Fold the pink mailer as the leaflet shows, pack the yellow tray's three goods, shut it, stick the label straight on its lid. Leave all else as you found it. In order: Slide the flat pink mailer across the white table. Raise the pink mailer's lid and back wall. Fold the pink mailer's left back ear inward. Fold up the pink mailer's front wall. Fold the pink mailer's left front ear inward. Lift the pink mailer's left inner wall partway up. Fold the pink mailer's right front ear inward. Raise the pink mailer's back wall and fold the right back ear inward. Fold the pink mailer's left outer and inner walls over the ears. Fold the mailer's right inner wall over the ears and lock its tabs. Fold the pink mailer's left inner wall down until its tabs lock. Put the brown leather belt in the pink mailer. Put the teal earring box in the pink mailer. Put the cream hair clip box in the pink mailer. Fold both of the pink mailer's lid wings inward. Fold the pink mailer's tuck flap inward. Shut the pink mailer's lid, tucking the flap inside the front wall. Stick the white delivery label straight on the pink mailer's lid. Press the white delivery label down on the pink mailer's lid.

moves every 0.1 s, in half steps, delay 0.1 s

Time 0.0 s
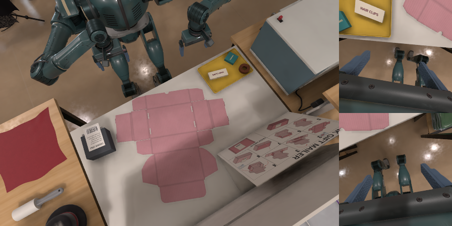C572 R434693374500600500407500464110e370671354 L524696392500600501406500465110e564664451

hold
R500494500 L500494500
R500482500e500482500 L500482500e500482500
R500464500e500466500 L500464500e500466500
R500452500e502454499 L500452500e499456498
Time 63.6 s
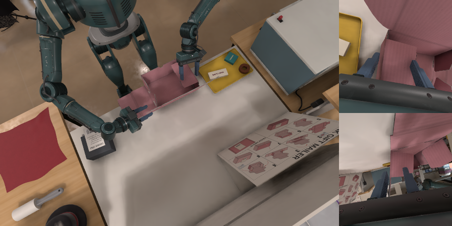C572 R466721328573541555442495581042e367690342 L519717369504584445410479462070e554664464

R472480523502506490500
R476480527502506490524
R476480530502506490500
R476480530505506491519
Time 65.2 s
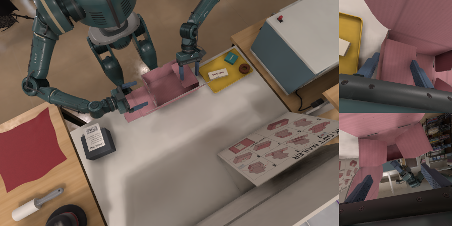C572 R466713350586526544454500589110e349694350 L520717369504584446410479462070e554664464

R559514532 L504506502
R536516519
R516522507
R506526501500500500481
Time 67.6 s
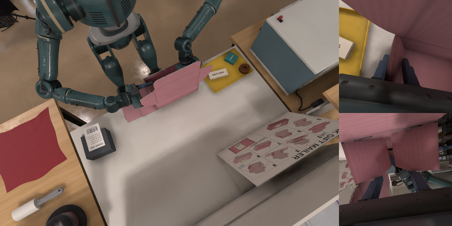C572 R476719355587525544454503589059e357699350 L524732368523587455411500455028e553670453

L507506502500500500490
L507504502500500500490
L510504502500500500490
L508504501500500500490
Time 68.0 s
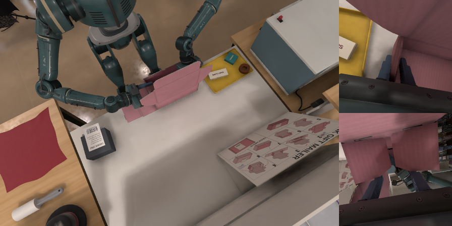C572 R476719355587525544454503589059e357699350 L526732369523587455411500455016e553670454

L507502502500500500491
L504502499500500500493
L502502499500500500494
L502502499500498500494
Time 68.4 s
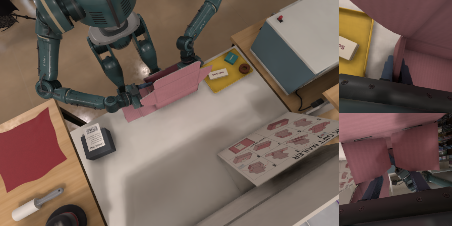C572 R476719355587525544454503589059e357699350 L526733369522587455410500456010e553669455

L502502499500498500495
L500502497500500500495
L500502497500500500495
hold
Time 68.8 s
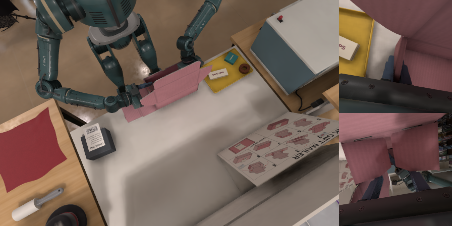C572 R476719355587525544454503589059e357699350 L526733369523587455410501456009e553669455

hold
hold
hold
hold
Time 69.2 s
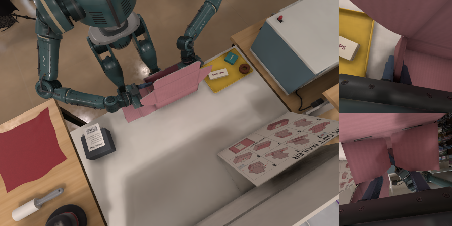C572 R476719355587525544454503589059e357699350 L526733369523587456410501456009e553669455

hold
L500510497500498503509
L499518498
L499528498
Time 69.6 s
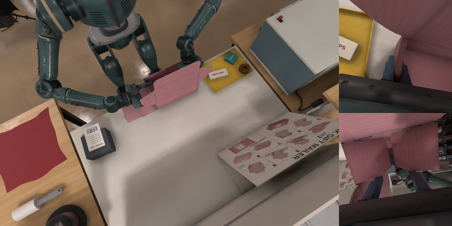C572 R476719355587525543454503589059e357699350 L526733369523586455411500455010e553670455

L499536498501500502509
L499542498
L500546497
L500544497
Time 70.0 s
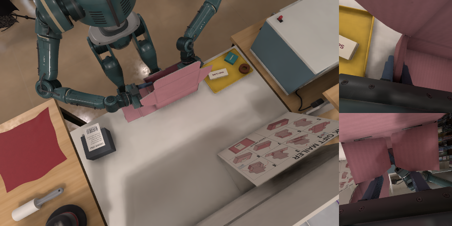C572 R476719355587525543455504589058e357699350 L526734369522587457411501455011e553670454

hold
hold
L502540496497500500514
L502540496496500498505
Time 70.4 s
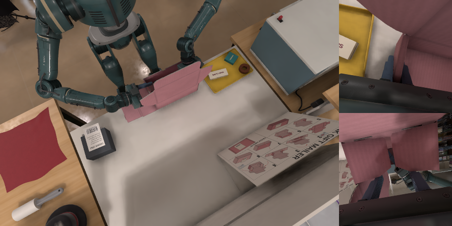C572 R476719355587525543455503589058e357699350 L526734369521588457410500455018e553670454

L502540496496500498500
hold
hold
hold
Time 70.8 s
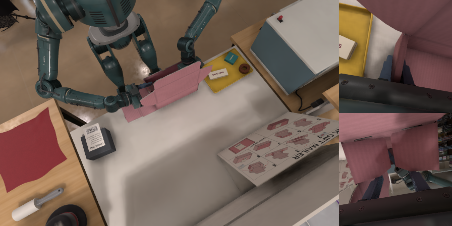C572 R476719355587525543455503589058e357699350 L526735369520588457410499456016e553670455

L505534496
L505524496
L505514496e499500496
L505504496
R501506494 L505500496496498495484
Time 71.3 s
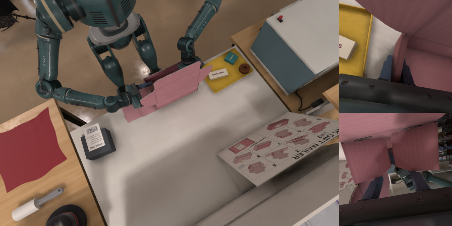C572 R476719355587525544454503589059e357699350 L526734369520588457410499456016e553669455

R499486496
R479474486493500501500
R442476473487498500500 L500504497
R426488470471492503460 L500504503496496498500
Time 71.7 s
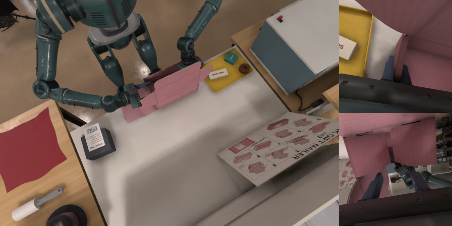C572 R468715351586529542454509588057e352696349 L526734369522588457411500455009e553669454

R438498481447484507460 L494504512496492498500
R456502490431478510460 L495504517497492500500
R461506496425476512460
R459508497425476512466
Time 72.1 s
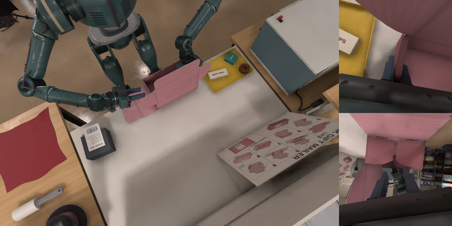C572 R459715350578551536441539571025e344686347 L525733371524587457412500452009e553669455

R458506496424476511500
R459506497424476511500
R460508499424476511500
R457514501426476514500
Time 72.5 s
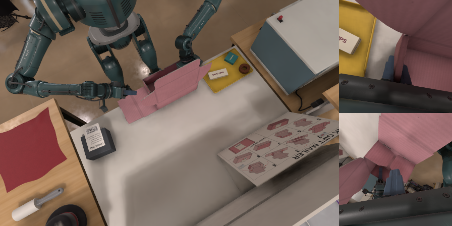C572 R449717349568573512427564524000e339678347 L525733371524587457412500452009e553669455

R450524505428474520500
R443538513432472524500
R436554523433470531500e488500507
R435564527439468536500e498508504
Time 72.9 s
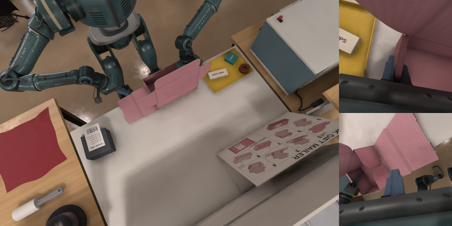C572 R439724352555583489417553483000e335676348 L525733371524587457412500452009e553669455

R436566526445466540500
R447568517447472533500
R463568505443480515500
R478564495440488502500
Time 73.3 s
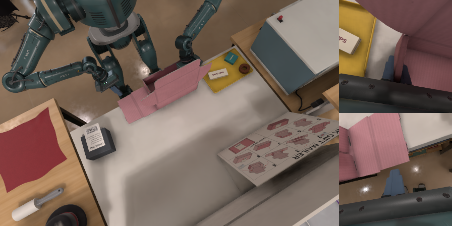C572 R428738356542584464416521451000e335682351 L525733371524587457412500452009e553669455

R486548496452492498500
R494524499475496497500
hold
hold
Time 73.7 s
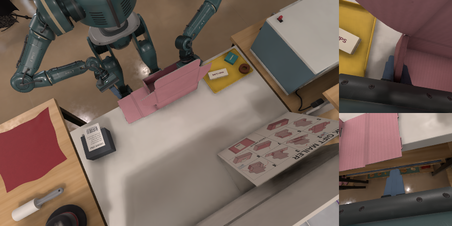C572 R426744355544574449418510444000e334688355 L525733371524587457412500452009e553669455

hold
hold
hold
R499498498
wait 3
R510506487
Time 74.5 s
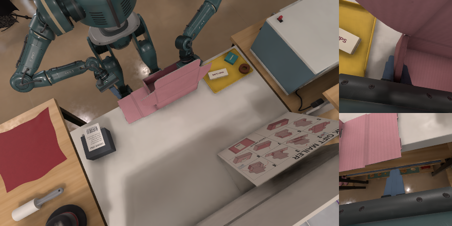C572 R426744355544574449418510444000e334688355 L525733371524587457412500452009e553669455

R519510472
R522512464
R522506467502498499500e511490486
R521480478508490494500
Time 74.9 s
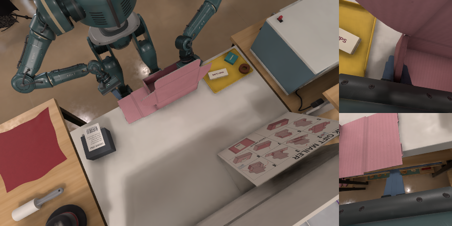C572 R429746350544574449418511444000e337688353 L525733371524587457412500452009e553669455

R518448490514482486500 L498504501497500500500
R521430504519478482500 L498504501
R527430511522478482500
R534432519524480485500
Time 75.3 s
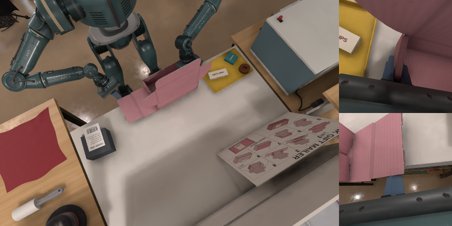C572 R433735349557574463427525436000e331677352 L526733371524587457413500451009e553669456

R537438524525484490500
R541444528525484490500
R548446531525488493500
R551450528519498508500e563488454
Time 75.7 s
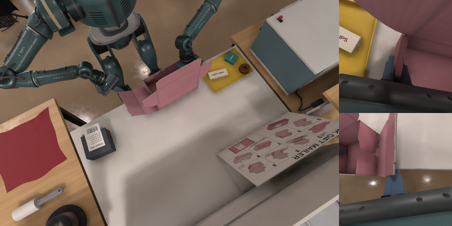C572 R441723354566573483437542434000e333672348 L526733371524587457413500450009e553669455

R554452525510508522500e606492437
R560458526500516538500e660488427
R557464523493520545500
R540476514492514532500
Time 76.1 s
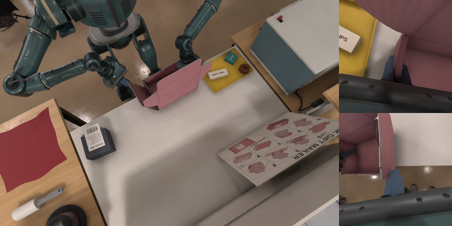C572 R453713359546587482424529442000e362669335 L526734371524588458414499449009e553669455

hold
hold
hold
hold
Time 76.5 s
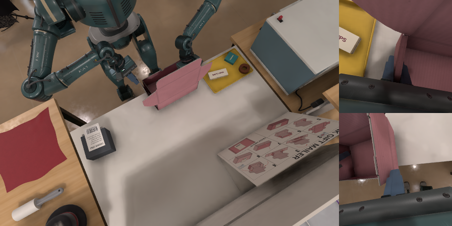C572 R455711360541589480421524444000e368668334 L525733371524587457413500451009e553669456

R531492500487502503515
R556486499474504506530
R565490491474504506500
R558500479483504504537
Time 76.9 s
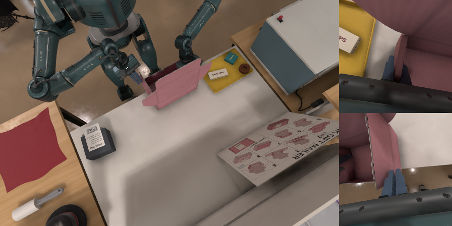C572 R464710359537587468419514443017e383667333 L526734371523587457413499450009e553669456

R549510468490504503500 L497504500
R544520462495504504535
R537526463495504504500
R531530462497504505529e525500505
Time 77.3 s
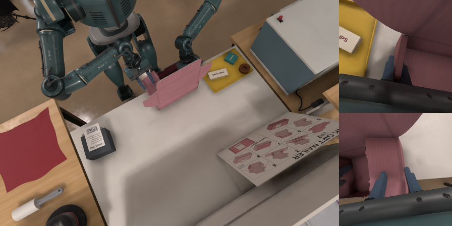C572 R473713352534586463417509444053e390667335 L526734371525587458413501451009e553669455

R527536463495506507500
R525540464494506508503
R523554471494506508500
R518560478495506507490
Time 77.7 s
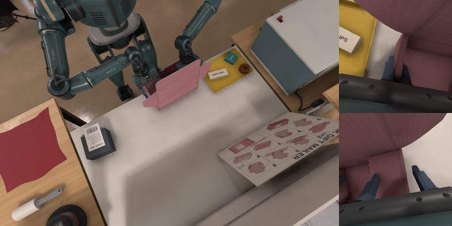C572 R477720346529587459415503447065e396669336 L525734371525587458413501451009e553669455

R507554484
R497542490498502501495
R493534495
R493530495500500500490 L501504502496500501515
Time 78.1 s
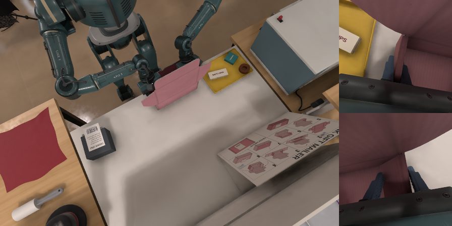C572 R478730343526586457414500449054e396674337 L525734371524587458412501452009e553669455

R493520495 L501502502496500501509
R493512495500500500488 L501498502
R495508497
R496504498501500502490 L503500500
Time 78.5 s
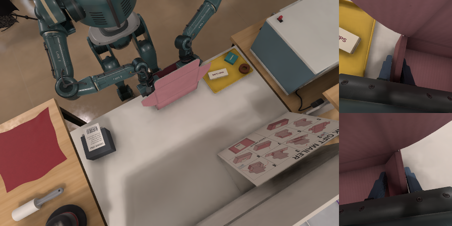C572 R477733342526586457414501449034e395675337 L525733371524587456412500452018e553669456

R495502497501500502488 L503502500500500500500
R495500497500500500490
R492502496498500501490
R492500496498498504490
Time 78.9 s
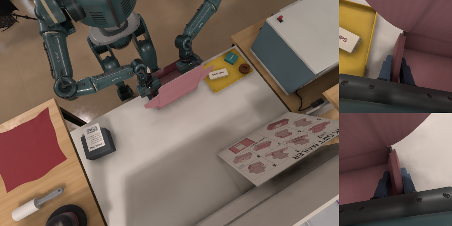C572 R476733342527586458414502449022e393675337 L525733372524587457412500452018e553669456

R491502495498498504490
R492502494498500504490
R495502497497500503492
R497502497498500501494
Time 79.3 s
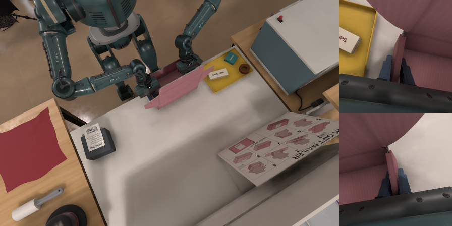C572 R475733341526587458414501449010e392675337 L525733371524587457412500452018e553669456

R499502498498500501495
R499502498498500501495
R500502500500498500495
Re497492497
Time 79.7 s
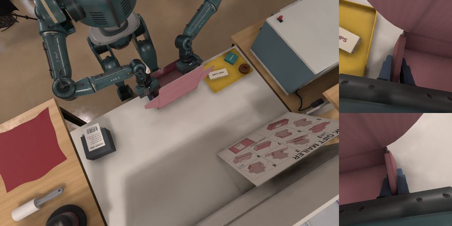C572 R475733341525587457414500449009e393675337 L525733371524587457412500452018e553669456

hold
hold
R502510499502498499509
R502518499
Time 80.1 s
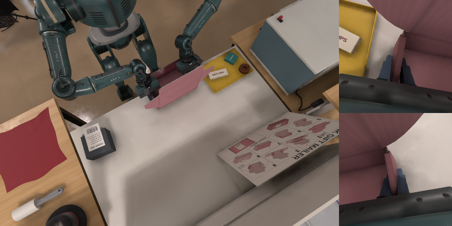C572 R475733341525587457414500449009e393674337 L525733371524587457412500452018e553669456

R500526500
R500534500
R500538500
R500544497499498498509
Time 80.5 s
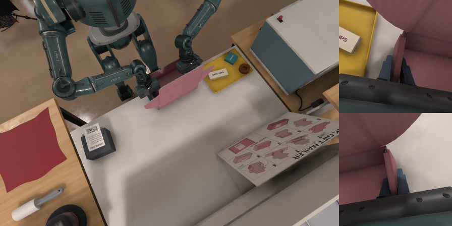C572 R475735341525587458414500449010e393675337 L525733372524587456412500452018e553669456

R500544497
hold
R502502496500500500500
hold
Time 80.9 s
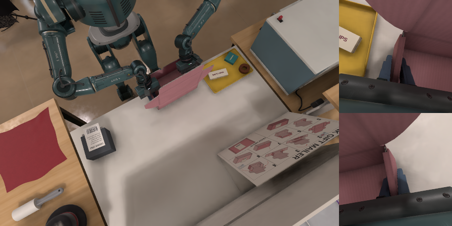C572 R475735341524588459414500449010e393675337 L525733372524587456412500452018e553669456

hold
hold
hold
R500518500499500498490
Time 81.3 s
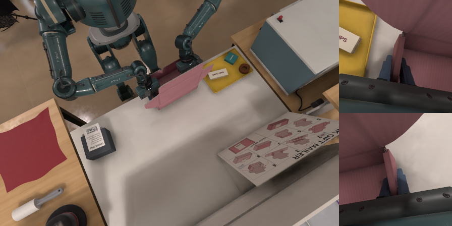C572 R475735341524588459414500449010e393675337 L525733372524587457412500452018e553669456

R500530500497500500514 L502502499500500500514
R500532500497500500506 L500500500
L500498500
L500496500
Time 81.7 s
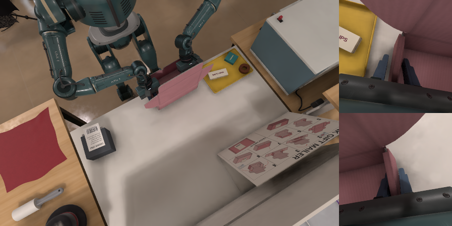C572 R475735341524588460414501449016e393676337 L525733372524587457412500452032e553669456

L500494500
hold
L502492499
R499522496 L503458500
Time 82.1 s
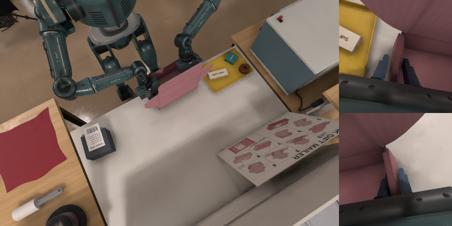C572 R475735341524589461414501449016e393676337 L525731372524587457412500452032e553669456

R499516496 L504418499
R499508496 L502396499
R499504496493500498484 L508400504
R500504497 L541418528506500501500e508454548
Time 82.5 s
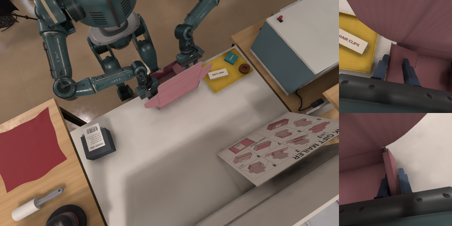C572 R475735341524588460414500449010e393676337 L526710373523587457412500452032e554662458

R499504498496500498500 L583446551511500504509
L614486549513500507500
R502506499 L632520532513500507516
L639538521512500506500
